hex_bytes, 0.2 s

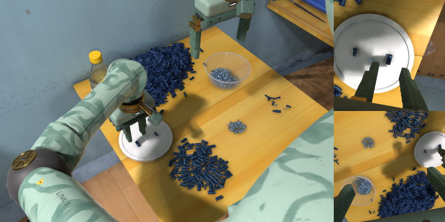R 107 416 548, 0 100 0, -88 0 -47, 110. L -95 669 493, 0 100 0, -83 0 -56, 32. Camera 728, -1 76 65, 100 2 0

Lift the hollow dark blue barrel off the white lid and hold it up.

800800800800800800000804804804800800800B5E
